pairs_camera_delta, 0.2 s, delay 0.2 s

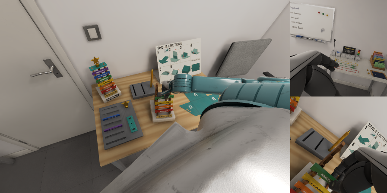R 115 -4 647, 0 63 78, -12 -77 63, 3, tips 15 37 124, 22 54 125, 4 56 125. L -593 193 16, -61 5 79, 63 -57 52, 96, tips 15 12 123, 21 -106 124, 4 -106 125. Base. Head -42 51. Camera 1479, 0 -63 -77

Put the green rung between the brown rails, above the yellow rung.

R: position x=+1 y=+0 z=+5 rotation rx=+0.1 ry=-0.8 rz=+1.0 grip=-3 thumb thumb_x=+1 thumb_y=+11 thumb_z=-3 index index_x=-1 index_y=-8 index_z=-3 middle middle_x=+0 middle_y=-3 middle_z=-1 | L: position x=+0 y=+0 z=+0
